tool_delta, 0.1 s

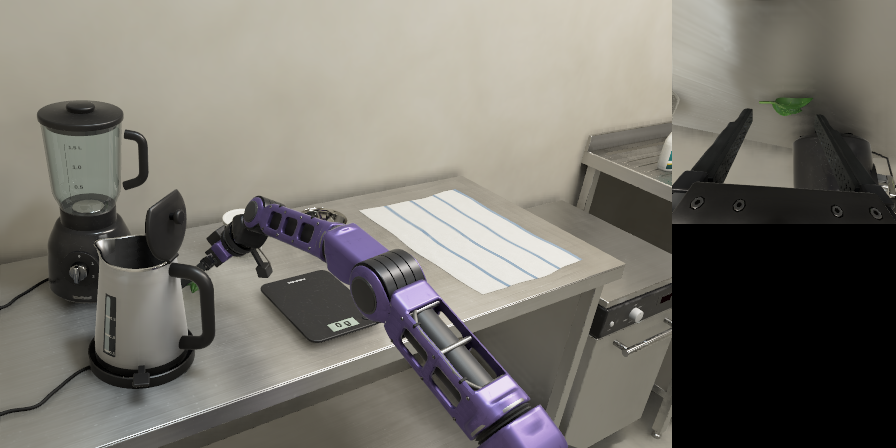R -223 748 1214, -59 75 30, -45 1 -89, 76. Camera 775, 4 45 89, 100 -9 0

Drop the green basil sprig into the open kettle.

R505501511500500500500
